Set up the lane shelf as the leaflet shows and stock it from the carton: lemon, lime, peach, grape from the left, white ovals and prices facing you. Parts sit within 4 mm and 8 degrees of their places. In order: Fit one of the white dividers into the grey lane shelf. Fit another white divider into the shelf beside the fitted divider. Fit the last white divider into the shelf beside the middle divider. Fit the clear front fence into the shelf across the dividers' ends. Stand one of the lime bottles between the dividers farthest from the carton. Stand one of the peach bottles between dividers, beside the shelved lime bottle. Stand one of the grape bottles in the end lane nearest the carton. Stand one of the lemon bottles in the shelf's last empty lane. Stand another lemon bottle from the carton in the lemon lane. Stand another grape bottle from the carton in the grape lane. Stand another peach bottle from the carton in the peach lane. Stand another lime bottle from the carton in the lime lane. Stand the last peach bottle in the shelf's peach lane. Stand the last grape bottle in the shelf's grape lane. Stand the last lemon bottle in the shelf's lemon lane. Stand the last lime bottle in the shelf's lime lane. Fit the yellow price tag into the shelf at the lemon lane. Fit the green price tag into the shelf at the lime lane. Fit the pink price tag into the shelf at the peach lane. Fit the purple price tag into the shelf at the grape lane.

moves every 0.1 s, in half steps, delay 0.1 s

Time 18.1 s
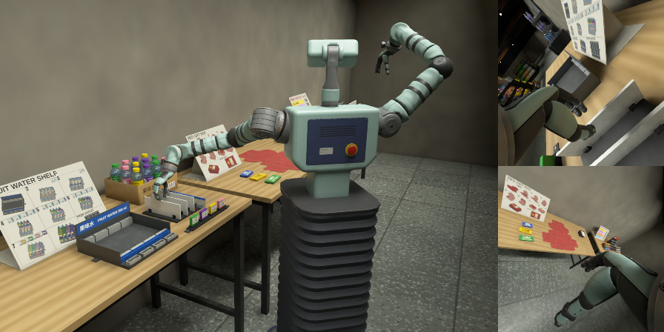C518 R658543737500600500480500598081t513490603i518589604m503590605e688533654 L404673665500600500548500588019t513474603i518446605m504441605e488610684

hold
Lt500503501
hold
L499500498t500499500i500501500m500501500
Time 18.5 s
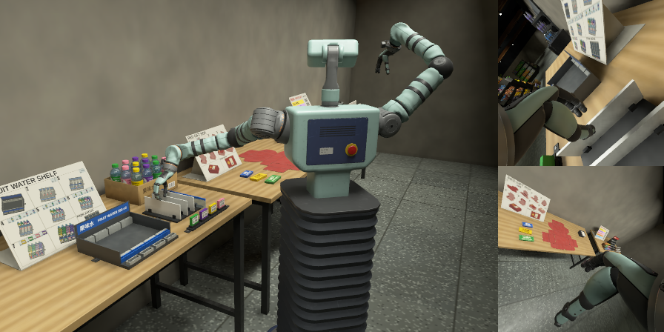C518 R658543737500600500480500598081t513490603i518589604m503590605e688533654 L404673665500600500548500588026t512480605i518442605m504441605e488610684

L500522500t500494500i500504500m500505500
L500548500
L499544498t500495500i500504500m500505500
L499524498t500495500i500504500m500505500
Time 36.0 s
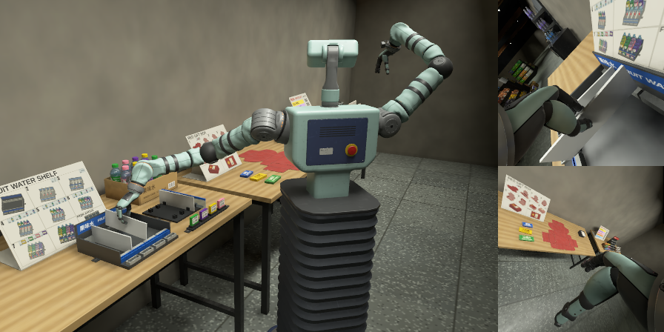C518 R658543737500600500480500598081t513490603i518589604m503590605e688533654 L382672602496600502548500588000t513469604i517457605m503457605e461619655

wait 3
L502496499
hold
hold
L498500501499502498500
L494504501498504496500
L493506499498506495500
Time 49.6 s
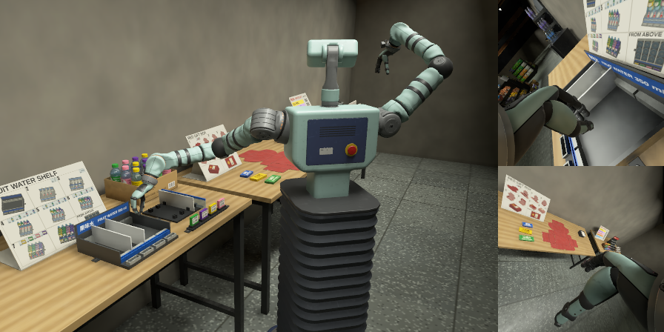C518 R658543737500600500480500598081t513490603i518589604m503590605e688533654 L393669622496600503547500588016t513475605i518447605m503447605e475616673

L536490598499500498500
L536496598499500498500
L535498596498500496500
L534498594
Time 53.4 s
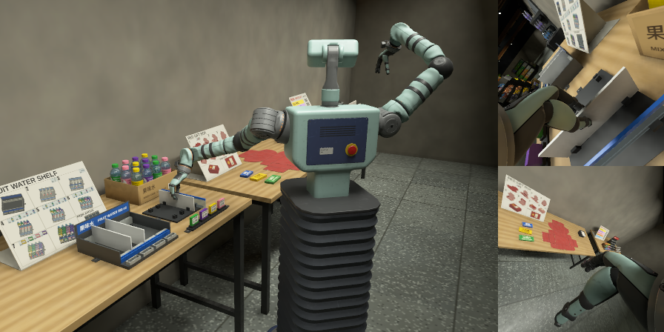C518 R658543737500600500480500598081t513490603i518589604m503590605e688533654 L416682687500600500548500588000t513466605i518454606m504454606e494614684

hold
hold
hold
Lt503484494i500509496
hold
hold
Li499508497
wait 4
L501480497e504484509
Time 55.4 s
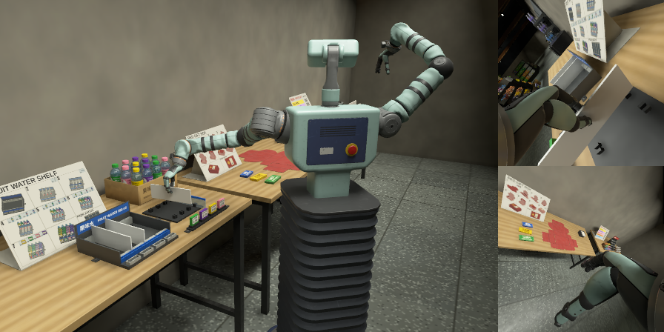C518 R658543737500600500480500598081t513490603i518589604m503590605e688533654 L412667666499600500548501588000t514466605i517454606m503455606e497611687

L479482402497498503500e478506490
L476486403497500503500
L470488406
L462492407499500503500
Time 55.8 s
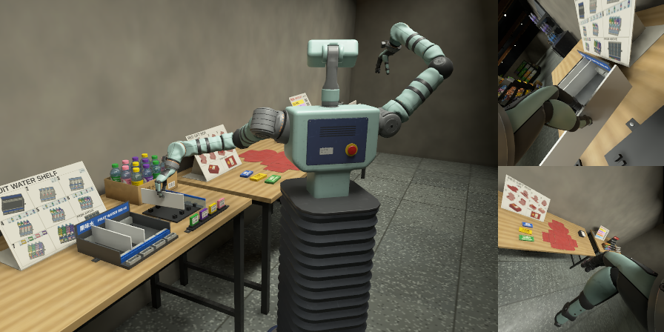C518 R658543737500600500480500598081t513490603i518589604m503590605e688533654 L407664645497600499548502588000t515465605i517453606m503456606e490612683

L454496409
L451500412499500503500
L452506419497500503500
L459522435497500503500
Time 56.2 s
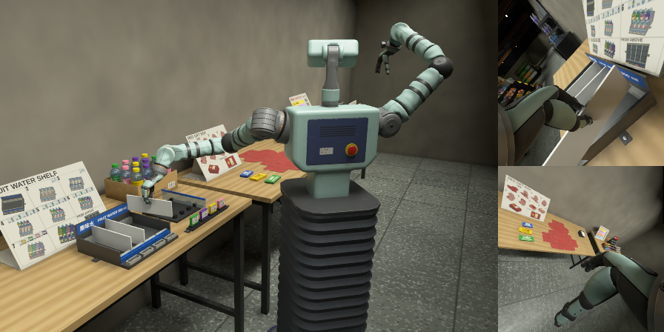C518 R658543737500600500480500598081t513490603i518589604m503590605e688533654 L397664625495600498548504588000t516465605i517453606m503456606e477616674

L470534454
L482534475500500504500
L495528494
L502514499
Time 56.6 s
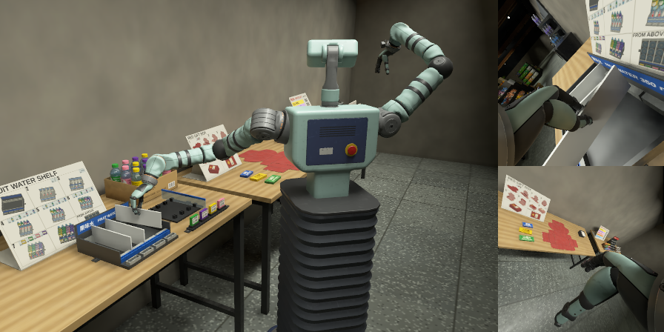C518 R658543737500600500480500598081t513490603i518589604m503590605e688533654 L391672617493600497547506588000t516465605i517453606m503456606e473621667

L502502499
hold
hold
hold
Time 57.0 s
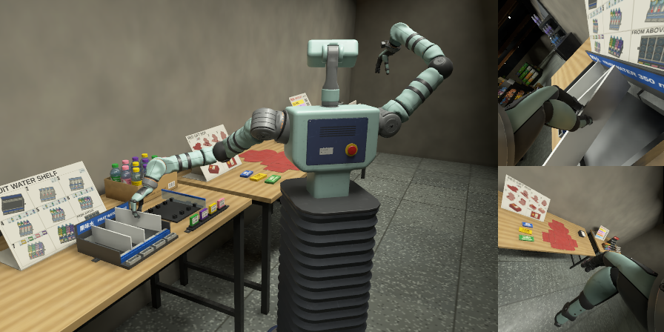C518 R658543737500600500480500598081t513490603i518589604m503590605e688533654 L391673617493600497547506588000t516465605i517453606m503456606e473622667

hold
hold
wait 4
L499496498498506501500
L499496498498512501500
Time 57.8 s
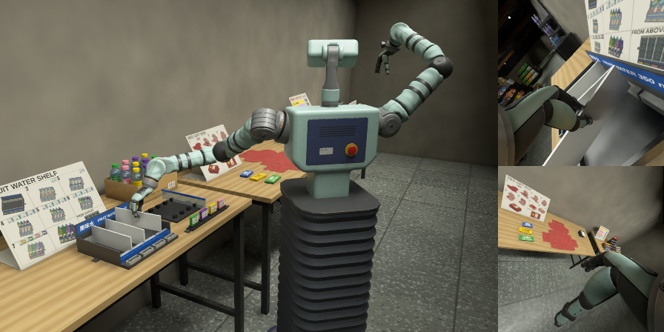C518 R658543737500600500480500598081t513490603i518589604m503590605e688533654 L391673617493600497548506588000t516465605i517453606m503456606e474622667

L499498498498514501500
L497498499498514501500
L497498499498514501500
L497498499498514501500
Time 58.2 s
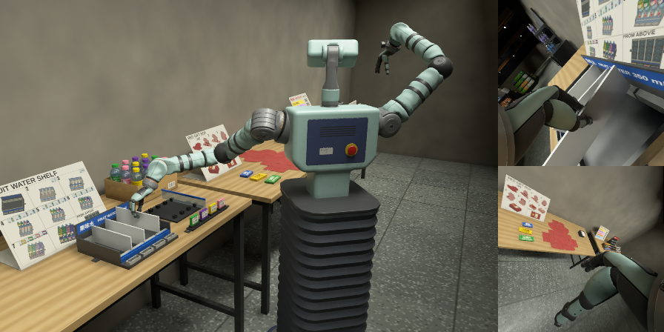C518 R658543737500600500480500598081t513490603i518589604m503590605e688533654 L390673617492600496557508582000t516465605i517453606m503456606e475624667

L497498499498514501500
L500500500498514501500
L500502500
L499504498
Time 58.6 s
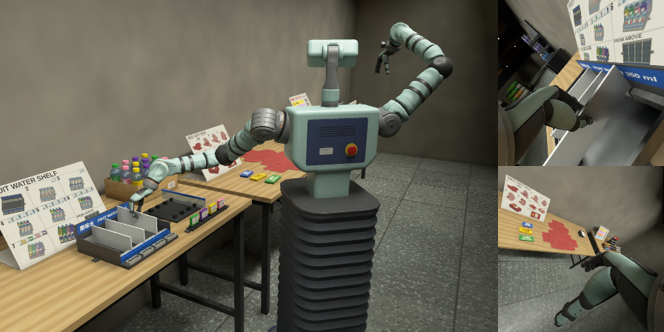C518 R658543737500600500480500598081t513490603i518589604m503590605e688533654 L390674618491600495565509575000t516465605i517453606m503456606e476626666

L501508497
L501508497
L501504497
hold
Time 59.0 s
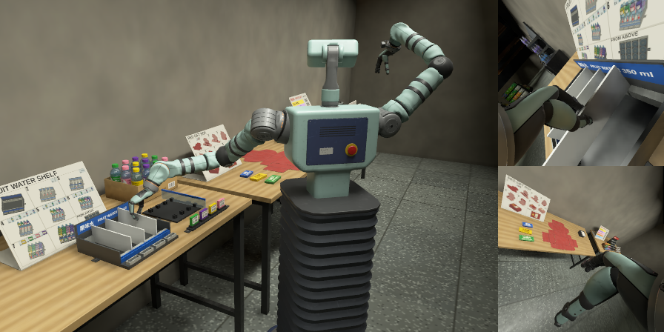C518 R658543737500600500480500598081t513490603i518589604m503590605e688533654 L389676617491599495565509575000t516465605i517453606m503456606e476627666

hold
hold
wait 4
L497506499499502498500
L496516502498502495500
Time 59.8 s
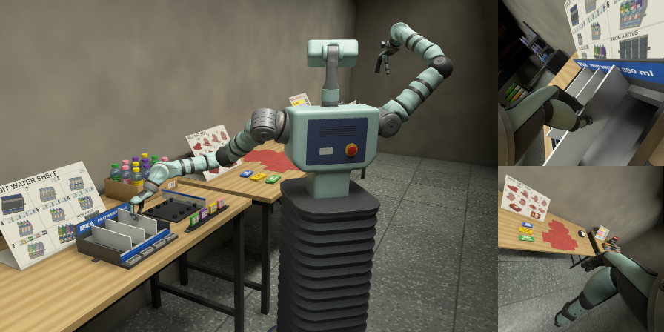C518 R658543737500600500480500598081t513490603i518589604m503590605e688533654 L389676617491600495565509575000t516465605i517453606m503456606e476627665

L498518501498500495500
L497514499498500496500
hold
hold
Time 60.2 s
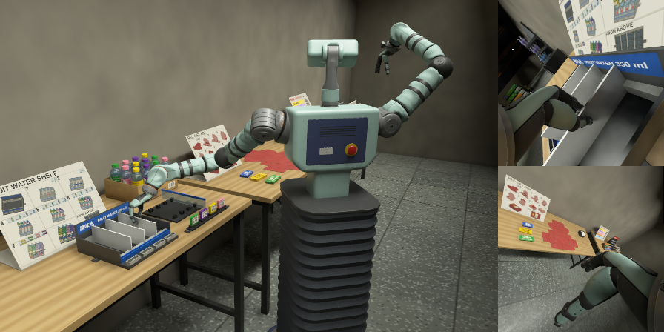C518 R658543737500600500480500598081t513490603i518589604m503590605e688533654 L389680618495600493566508575000t516465605i517453606m503456606e475628663

L502498499
hold
hold
hold
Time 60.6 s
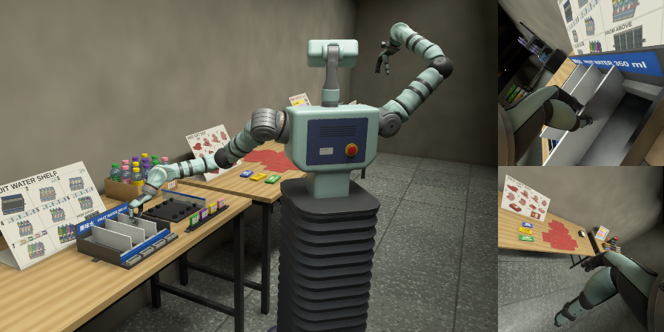C518 R658543737500600500480500598081t513490603i518589604m503590605e688533654 L389680618495600493566508575000t516465605i517453606m503456606e475628663

L501500497499500498500
hold
hold
L499498498t500488496i500507498m500504498
L499496498t500496499i500502499m500501499
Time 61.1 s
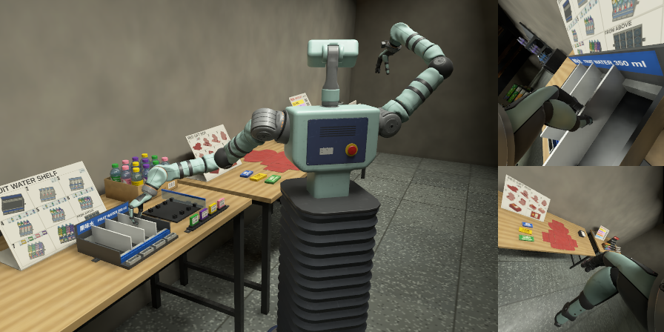C518 R658543737500600500480500598081t513490603i518589604m503590605e688533654 L389680618495600493566508575000t516465605i517453606m503456606e475628663

Lt500501500i500499500m500499500
L501496497t500501500m500499500
L501494497t500502500i500498500m500498500
L499492498t500502500i500498500m500498500
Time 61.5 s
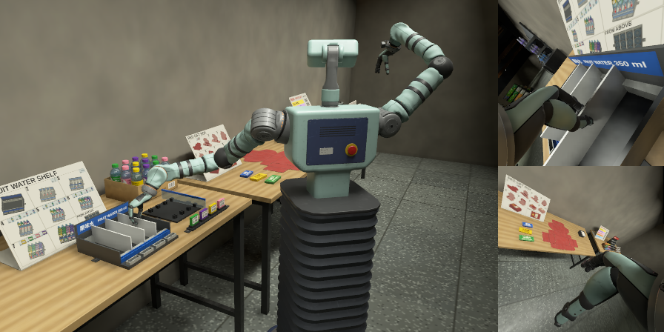C518 R658543737500600500480500598081t513490603i518589604m503590605e688533654 L389680618496600493566508575002t516467605i517451606m503454606e475627663

L499478498t499506499i500495499m500494499
L503464501t498511499i500491499m500489499
L509452520t498511500i500491500m501489500
L515448542502498499500t498508500i500494500
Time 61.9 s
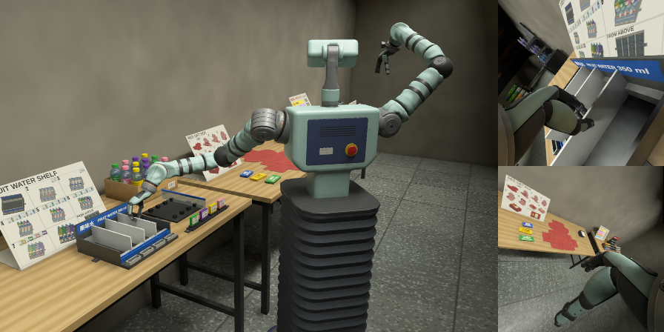C518 R658543737500600500480500598081t513490603i518589604m503590605e688533654 L389675618495600493566508575016t515474604i517445605m503446605e476624667

L524464568502494499500
L533482591502492499500m500499500
L536492602501492497500t499501500
L536496602503494497500
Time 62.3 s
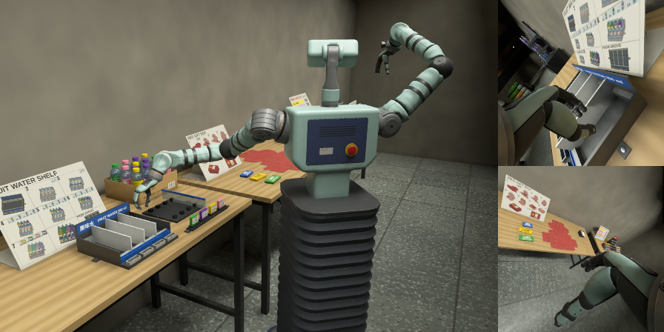C518 R658543737500600500480500598081t513490603i518589604m503590605e688533654 L395669636496600494563507577026t513480604i517441605m504441605e484619677

L535498601503494497500
L535498601504492498500
L535498601504492498500
L535498601501494497500
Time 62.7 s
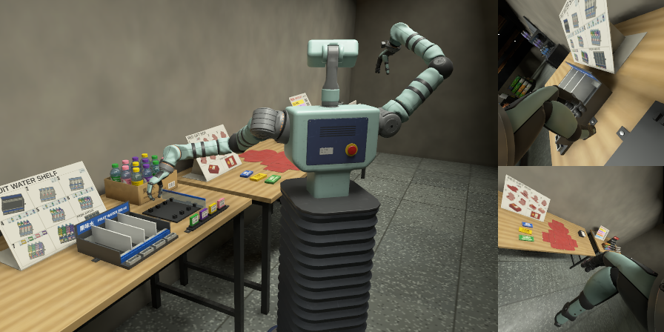C518 R658543737500600500480500598081t513490603i518589604m503590605e688533654 L403668659498600496558505581026t513480605i517441605m503441605e492614684

L534498599501494497500
L535498601504492498500e512470517
L535500601504492498500e504470514
L533504597504494498500
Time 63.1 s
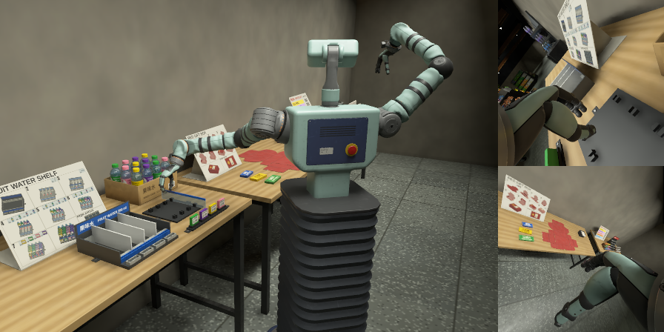C518 R658543737500600500480500598081t513490603i518589604m503590605e688533654 L411669682499600497554503584026t513480605i517441605m503441605e495608687

L530518585504494498500
L524532571504492498500
L515538542504494498500
L505534515504494498500
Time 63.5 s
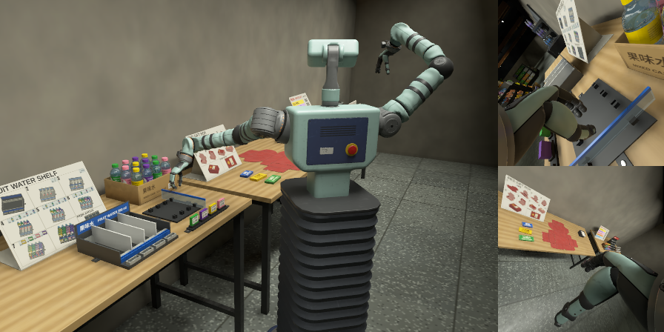C518 R658543737500600500480500598081t513490603i518589604m503590605e689533654 L417674700500600498550502587026t513480605i517441605m503441605e491608685

L501520502
hold
hold
hold
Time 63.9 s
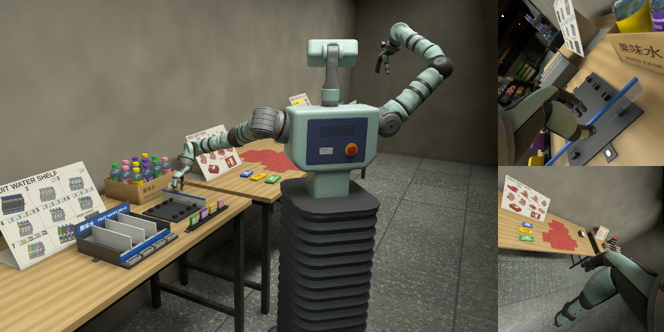C518 R658543737500600500480500598081t513490603i518589604m503590605e689533654 L417678701500600499548501588026t513480605i517441605m503441605e488609684

hold
hold
hold
hold
hold
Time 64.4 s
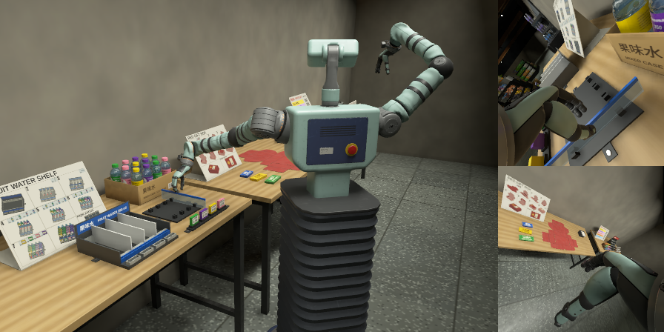C518 R658543737500600500480500598081t513490603i518589604m503590605e688533654 L417678701500600499548500588026t513480605i517441605m503441605e488609684

L499528498502500499500t500495500i500505500m500505500
L499554498
L497542497t500495500i501505500m500505500
L497520497t500495500i501505500m500505500
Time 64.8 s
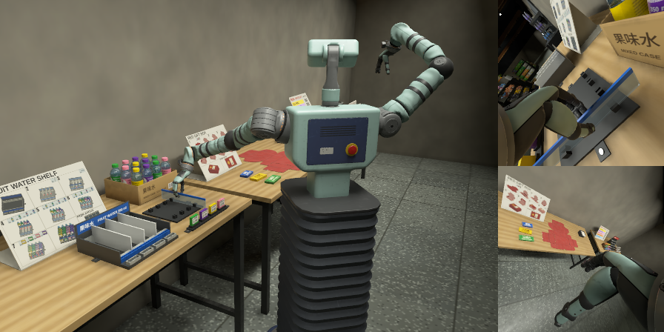C518 R658543737500600500480500598081t513490603i518589604m503590605e689533654 L417686701501600500548500588017t513476605i517446605m503446605e483613679

Lt500496500i500505500m500505500
L501498497t500495500i500505500m500505500
Lt500495500i500506500m500505500
Lt500495500i500506500m500505500
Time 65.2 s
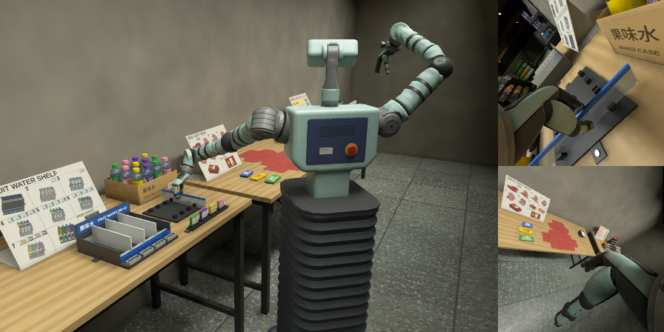C518 R658543737500600500480500598081t513490603i518589604m503590605e688533654 L417687701501600500548500588007t513471605i518451606m503452605e482614679

Lt500495500i500506500m500506500
Lt500495500i500505500m500505500
Lt500494498i499504498m500502499
Lt501487494i499508496m500503497
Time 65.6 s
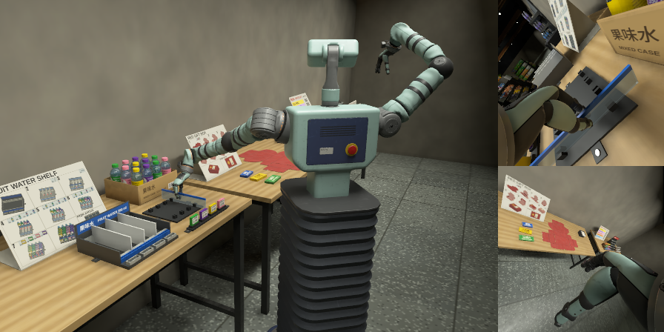C518 R658543737500600500480500598081t513490603i518589604m503590605e688533654 L417687701501600500548500588001t513469605i518456606m503455606e482614679

Lt502481491i499511494m500505496
L501498497i499509495
hold
Lt502484493i499511494
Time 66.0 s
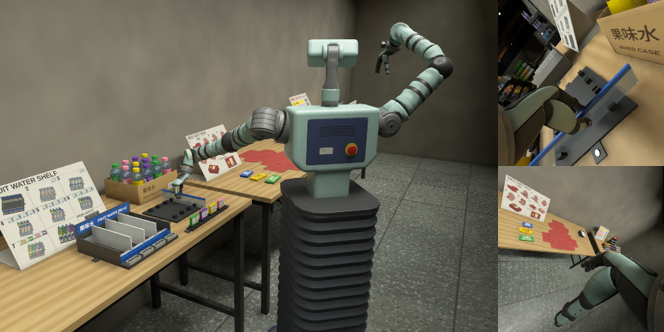C518 R658543737500600500480500598081t513490603i518589604m503590605e688533654 L417687701501600500548500588000t513467604i517455605m503455605e482614679

Li500509496
Lt503485494
hold
hold
Lt502484494
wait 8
L500480496
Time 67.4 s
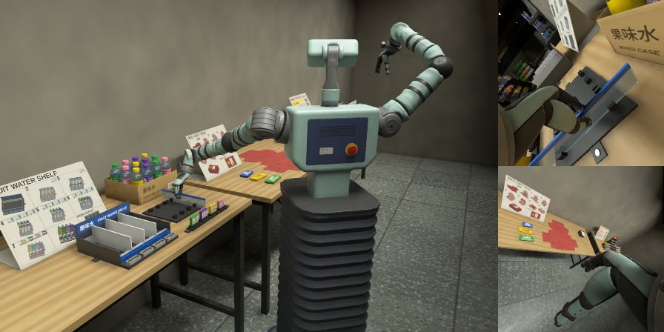C518 R658543737500600500480500598081t513490603i518589604m503590605e688533654 L417687701501600500548500588000t513467604i519455605m503455605e482614679

L500460496
L501438497500506500500
L501420497500512500500e553464539
L501406488498522501500e563460542
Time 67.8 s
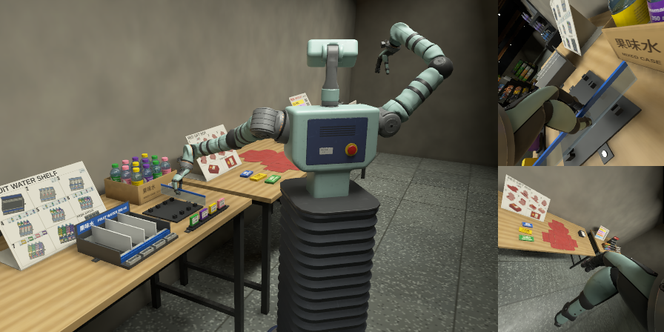C518 R658543737500600500480500598081t513490603i518589604m503590605e688533654 L416677701501600501551499586000t513466604i519455605m503455605e491608686

L499402474498532501500e569466535
L496412449498536501500e564476524
L494432424497538499500
L492458407497538499500
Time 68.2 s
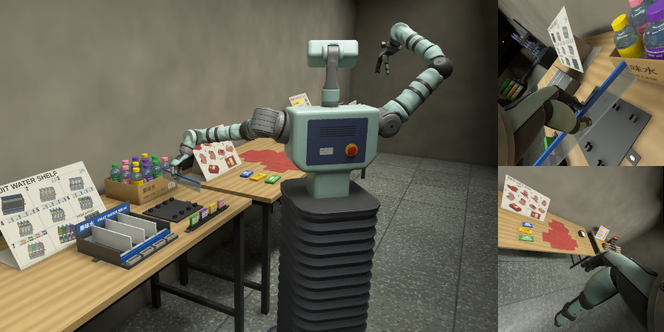C518 R658543737500600500480500598081t513490603i518589604m503590605e688533654 L416658693501600501570499571000t513466604i519455605m503455605e505602692

L491480399496536502500
L491494394496536502500
L492498391497538499500
L492498391496538500500
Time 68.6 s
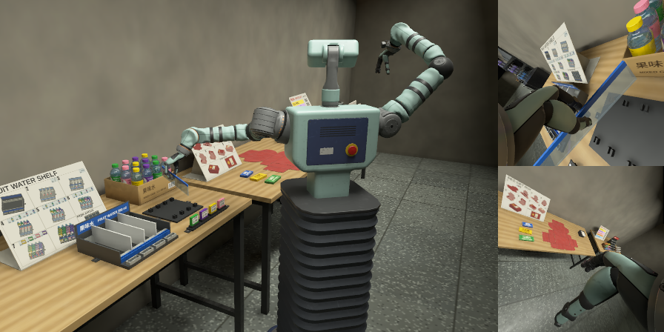C518 R658543737500600500480500598081t513490603i518589604m503590605e688533654 L415654671500600500587500549000t513466604i519455605m503455605e507606691

L491498394496536500500
L491500394497536499500
L490498392498538501500
L490498392499538503500
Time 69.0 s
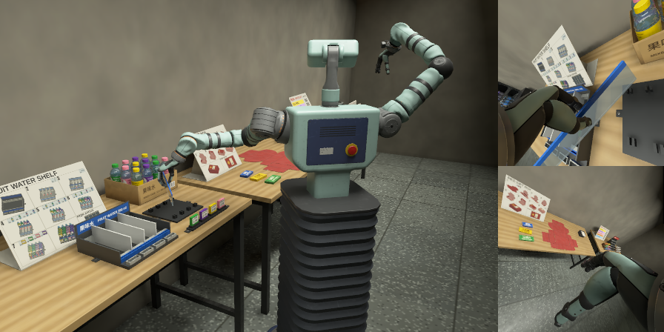C518 R658543737500600500480500598081t513490603i518589604m503590605e688533654 L413654648500600497597501522000t514466604i519455605m503455605e497613686

L491498394499538503500
L493498393500538500500
L492498396500536500500
L491498394500536500500
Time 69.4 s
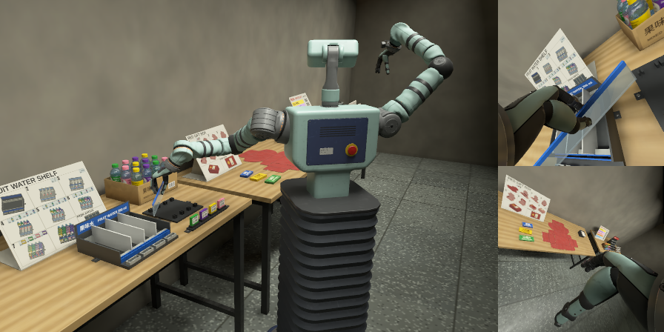C518 R658543737500600500480500598081t513490603i518589604m503590605e688533654 L411654624498600497600502493000t514466604i519455605m503455605e478617674

L491500394500538500500
L494510395500538500500
L495522403501534502500
L497542431501530502500
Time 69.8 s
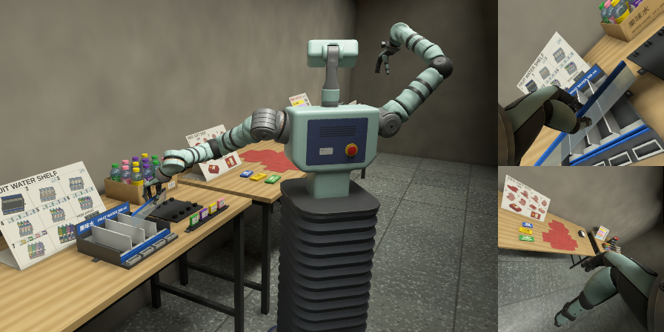C518 R658543737500600500480500598081t513490603i518589604m503590605e688533654 L410656604497600497595502468000t514466604i519455605m503455605e463617659

L499558459498524501500
L501552482498512501500
L503536497
L503516501
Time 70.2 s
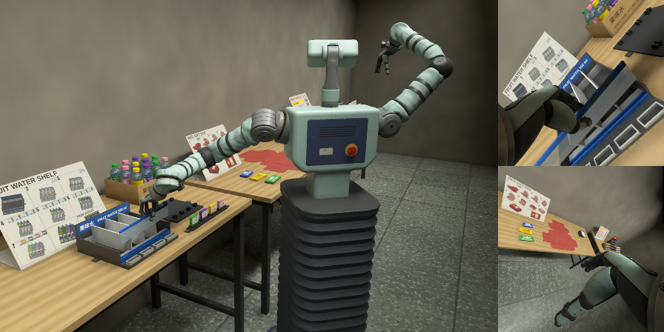C518 R658543736500600500480500598081t513490603i518589604m503590605e688533654 L409668593495600498588503452000t514466604i519455605m503455605e459624646

hold
hold
hold
hold
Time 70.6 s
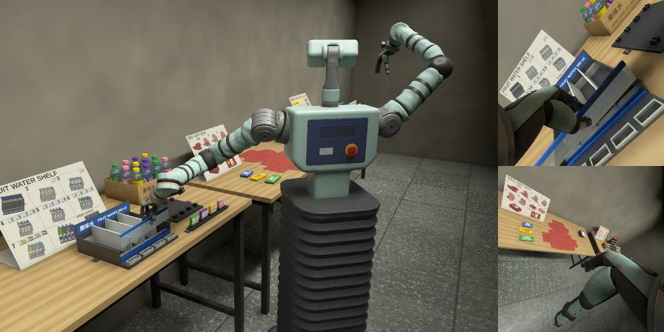C518 R658543737500600500480500598081t513490603i518589604m503590605e688533654 L409670593495600498588503452000t514466604i519455605m503455605e459624646

hold
hold
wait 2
L501498502
hold
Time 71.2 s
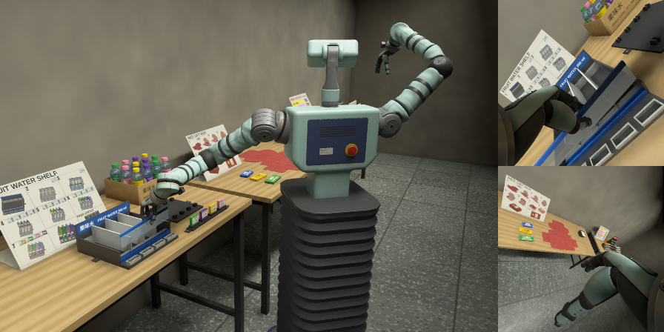C518 R658543737500600500480500598081t513490603i518589604m503590605e688533654 L409670594495600498588503452000t514466604i519455605m503455605e459624646

hold
hold
L495506504501506502500
L491516509502508504500e511520491
L494516507502506504500e517526490
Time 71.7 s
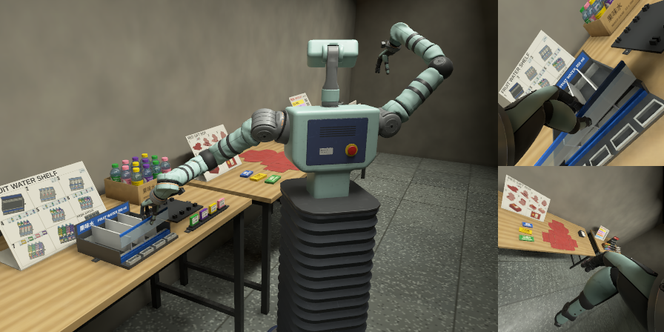C518 R658543737500600500480500598081t513490603i518589604m503590605e688533654 L408671595494600499586504450000t514466604i519455605m503455605e460626645

L499514503e516524491
L502514499e514522492
L502516499e516524493
L502524499498500501500e527534488
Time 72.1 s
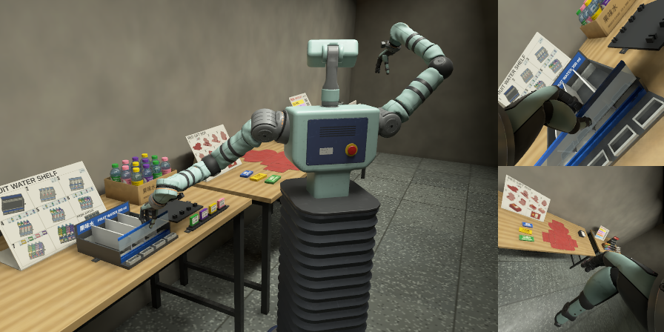C518 R658543737500600500480500598081t513490603i518589604m503590605e688533654 L407675595493600499585505448000t514466604i519455605m503455605e464632643

L501530502496500502500e534540487
L500518500e523526492
L502506499
hold
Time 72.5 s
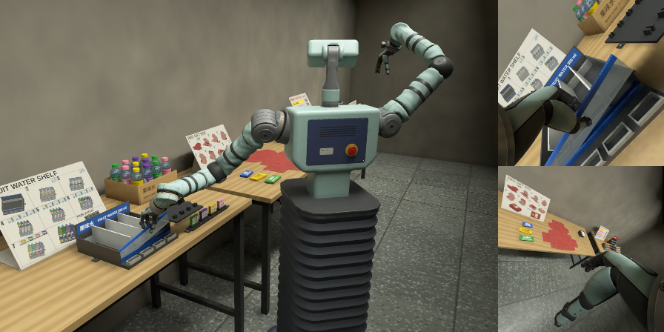C518 R658543737500600500480500598081t513490603i518589604m503590605e688533654 L407679595493600497585505448000t514466604i519455605m503455605e468637642

hold
hold
L498494501
L499482498e504502498
